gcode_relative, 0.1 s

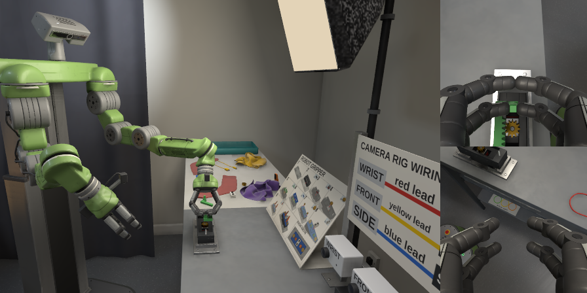R 544 -347 190, 37 44 -82, 77 -64 0, 34, tips 18 -25 147, 18 25 147, -18 25 147, -18 -25 147. L 685 -92 113, 19 -54 -82, -93 -36 1, 0, tips 18 8 130, 18 -5 130, -18 -11 131, -18 11 131. Base. Camera 972 -977 604, -25 94 -25, 96 26 2

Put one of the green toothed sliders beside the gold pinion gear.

T1 G91 G1 X0.0 Y0.0 Z0.0 A0.0 B0.0 C0.0 S33.6
T2 G91 G1 X0.0 Y0.2 Z-1.8
